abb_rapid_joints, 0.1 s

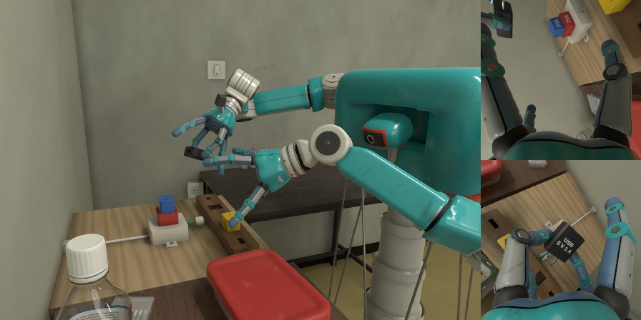R joints 65 49 -47 110 -130 76 -32, 572 -151 202, 66 24 -71, 21 -97 -13, 33, tips 0 -24 122, 76 0 121, 0 23 122, -80 0 121. L joints 49 25 -38 103 -146 55 -126, 566 0 169, 64 -63 -44, -65 -14 -75, 126, tips 0 73 123, 96 0 108, 0 -73 123, -96 0 108. Torso joints 427. Base. Camera 838 573 383, -45 -86 -25, -89 46 1
T_ROB_R: MoveAbsJ [64.9,49.1,-47.0,109.6,-129.9,76.2,-31.8], vmax, fine, tool0;
T_ROB_R: g_MoveTo 33.1;
T_ROB_R: Set_thumb [0.0,-23.6,122.4];
T_ROB_R: Set_index [76.5,0.0,121.4];
T_ROB_R: Set_middle [0.0,23.0,122.5];
T_ROB_R: Set_ring [-80.1,0.0,120.5];
T_ROB_L: MoveAbsJ [48.8,25.0,-38.2,103.3,-145.6,55.5,-126.1], vmax, fine, tool0;
T_ROB_L: g_MoveTo 126.1;
T_ROB_L: Set_thumb [0.0,72.7,123.2];
T_ROB_L: Set_index [96.1,0.0,108.4];
T_ROB_L: Set_middle [0.0,-72.8,123.1];
T_ROB_L: Set_ring [-96.1,0.0,108.4];
Set_torso [426.8];
Set_base [0.0,0.0,0.0];

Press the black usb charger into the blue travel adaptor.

T_ROB_R: MoveAbsJ [62.6,50.8,-46.6,110.3,-131.3,72.4,-33.6], vmax, fine, tool0;
T_ROB_R: g_MoveTo 18.7;
T_ROB_R: Set_thumb [0.0,-15.4,118.6];
T_ROB_R: Set_index [75.1,0.0,121.7];
T_ROB_R: Set_middle [0.0,10.7,117.4];
T_ROB_R: Set_ring [-84.8,0.0,117.4];
T_ROB_L: MoveAbsJ [53.2,20.0,-41.8,97.8,-152.2,58.4,-126.0], vmax, fine, tool0;
T_ROB_L: Set_thumb [0.0,72.7,123.1];
T_ROB_L: Set_index [95.9,0.0,108.5];
T_ROB_L: Set_ring [-95.9,0.0,108.5];
